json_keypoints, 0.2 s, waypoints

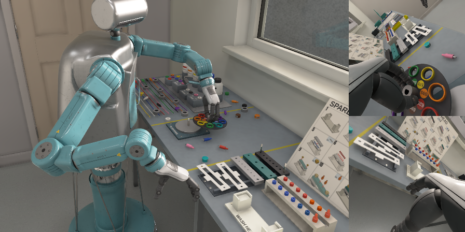R 321 -495 59, 0 0 -100, 100 0 0, 96, tips 15 -12 123, 23 106 124, 6 106 125. L 477 -12 85, 0 0 -100, -45 90 0, 19, tips 16 -29 124, 24 -61 125, 7 -64 126. Base. Camera 302 -1274 725, 1 89 -45, 100 -1 1
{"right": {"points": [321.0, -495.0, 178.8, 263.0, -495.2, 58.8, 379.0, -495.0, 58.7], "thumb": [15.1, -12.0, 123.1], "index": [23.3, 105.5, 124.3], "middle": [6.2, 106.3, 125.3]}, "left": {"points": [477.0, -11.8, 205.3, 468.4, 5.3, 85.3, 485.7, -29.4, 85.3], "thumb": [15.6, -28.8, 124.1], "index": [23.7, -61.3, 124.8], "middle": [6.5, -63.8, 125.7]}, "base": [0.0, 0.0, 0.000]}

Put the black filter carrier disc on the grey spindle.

{"right": {"points": [320.9, -494.9, 178.8, 262.8, -495.1, 58.9, 378.8, -495.0, 58.8]}, "left": {"points": [454.0, -2.9, 208.2, 450.8, 8.3, 88.2, 457.5, -14.4, 88.2], "thumb": [17.6, -55.1, 114.1], "index": [21.5, -49.0, 120.1], "middle": [5.7, -49.4, 119.4]}, "base": [-0.1, 0.2, 0.000]}
